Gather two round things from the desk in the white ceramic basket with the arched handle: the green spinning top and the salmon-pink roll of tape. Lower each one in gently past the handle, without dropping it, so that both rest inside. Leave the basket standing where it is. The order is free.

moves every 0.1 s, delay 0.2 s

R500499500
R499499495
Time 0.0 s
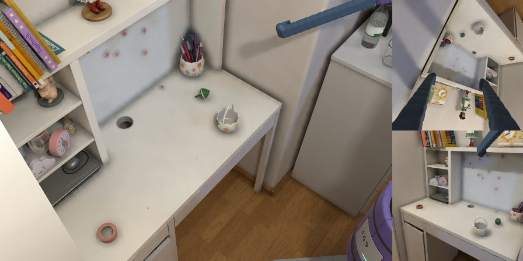C552 R566684520410536524481516403190e656566423

R497499487500499500500
R491505476500497500500
R484514467499493500500
R479521462499490499500
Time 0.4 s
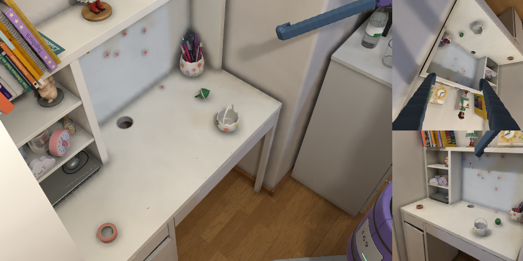C552 R565684517409535523482516403190e656566421

R477525461498489499496
R475525460498489499500
R474527463498489500489
R473527464499488500500
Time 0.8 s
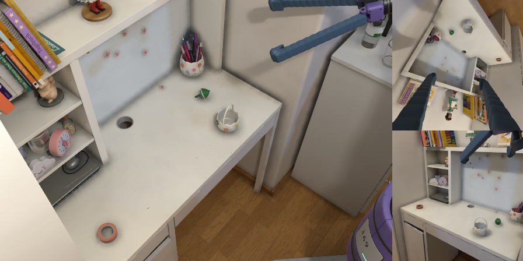C552 R555694500408537510495515401186e653567425

R472527465499488499492
R472527465498489499500
R471528465498489499493
R471529467498489499500
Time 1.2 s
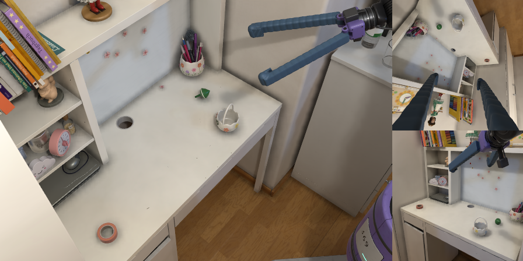C552 R543706484407537495511514402171e647572435

R470528468499489499492
R469528468499489500500
R469528469499489500492
R469528470499490499500
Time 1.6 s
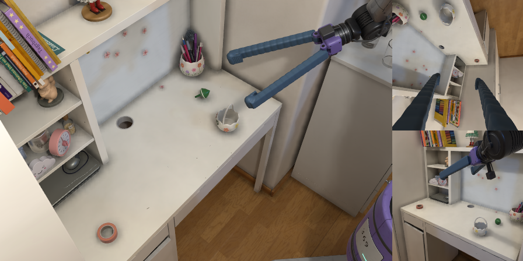C552 R530719470410538479527511404156e637580446

R468527469499490499493
R467528470499490499500
R467529473498490500492
R467528472499490500500
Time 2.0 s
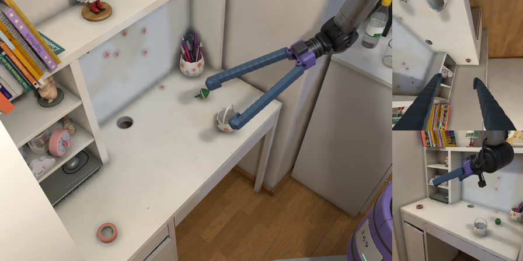C552 R516732456415538464543509410141e622590455

R467528473499490500493
R466528473499491500500
R465528474499491500492
R465527475499491500500
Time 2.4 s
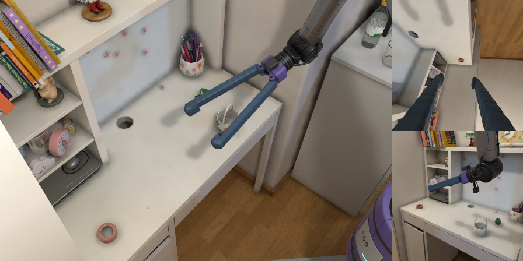C552 R501745444423538449557507418126e604603462

R465527476499491500493
R465528476500491500500
R464528476500491500492
R463528477499491500500
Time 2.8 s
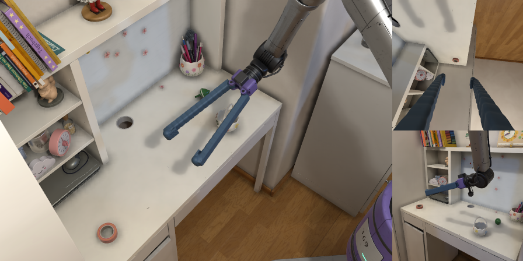C552 R485758433432537437569505428111e585618464

R463528479499491500493
R463528479499492500500
R462527479499492500494
R462527480499492501500
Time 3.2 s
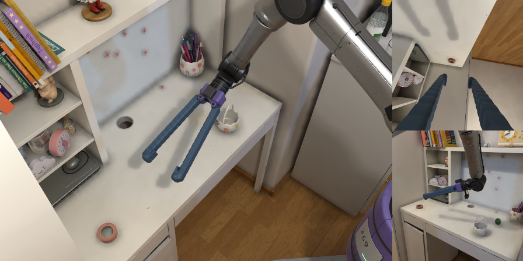C552 R468771423444537426581503441096e566636462

R461527481499492501500
R463526482499493501500
R465524485499494501500
R468522487499495501500
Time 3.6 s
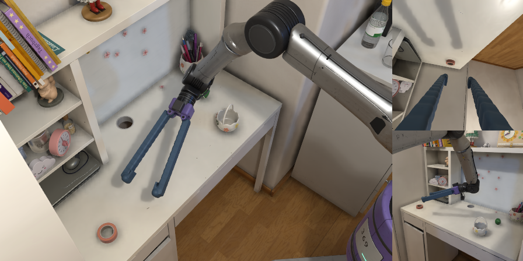C552 R451784414458536417589501455090e550659458

R471519489499496501500
R473517491499496502500
R476515493499497502500
R479513494499498501500
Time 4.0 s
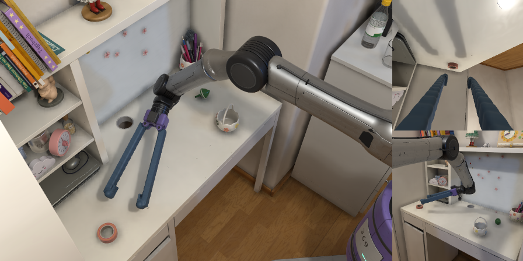C552 R438794408468536412594499466090e539684452

R482510495499498501500
R487507498
R492505499498500502500
R496500500
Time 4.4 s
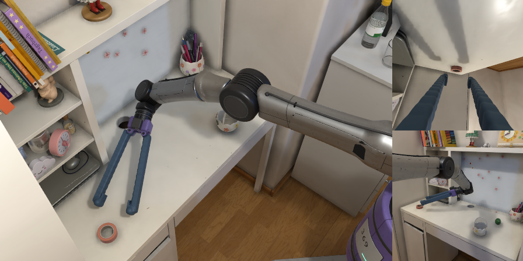C552 R429801405475536410596499473090e535709447

hold
hold
hold
hold
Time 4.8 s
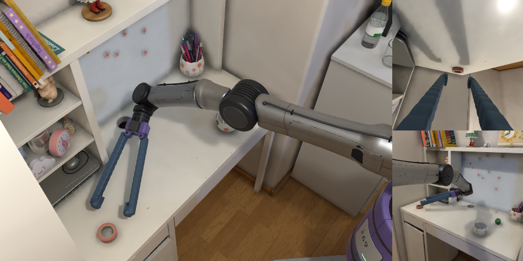C552 R428802404475534410596500473090e535718445

hold
hold
R502497500
hold
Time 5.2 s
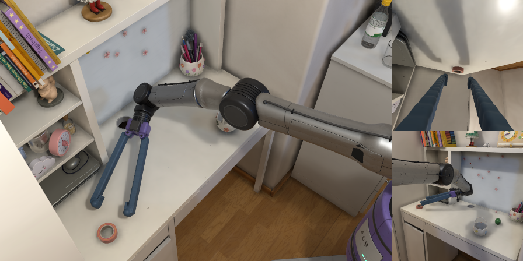C552 R428802404474534410596500472090e535717446

hold
R501498500
hold
R501499499500500500497
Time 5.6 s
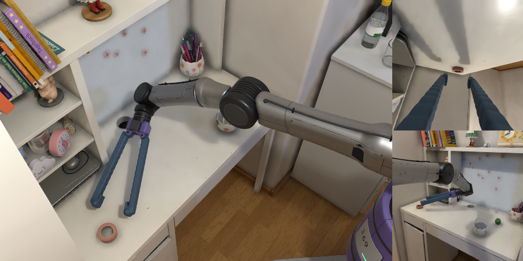C552 R428802405474534410596500472090e535716446

R500503496
R498507492500500500493
R496511487
R495514484
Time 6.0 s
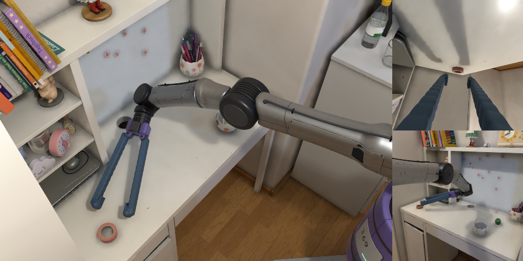C552 R428803403474534410596500472083e535717446

R495515484
R495515485
R496513488
R498509493500501500497
